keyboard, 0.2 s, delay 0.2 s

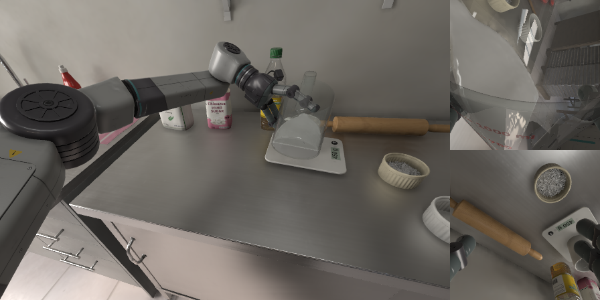R 497 133 373, -14 97 22, -85 0 -53, 97, tips 0 -58 145, 12 57 147, -12 57 147. L 153 228 397, 67 48 -56, 13 -83 -54, 105, tips 0 61 146, 12 -62 147, -12 -59 147. Camera 397, -5 60 80, 100 8 0

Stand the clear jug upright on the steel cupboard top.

L> a2 f6 s4 i4 l2 x15
